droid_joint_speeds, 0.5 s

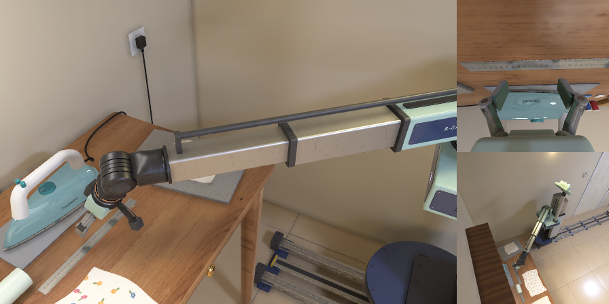R joints -42 89 240 240 -21 -67 46, 859 634 31, 50 1 -87, -2 100 0, 88. Torso joints 518. Base. Camera 257 1066 778, 37 -69 -63, -88 -47 0

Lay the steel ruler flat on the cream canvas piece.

[-0.02, -0.05, -0.003, -0.003, -0.01, 0.06, 0.02, 0.09, 0.000, 0.000, 0.000, 0.000]
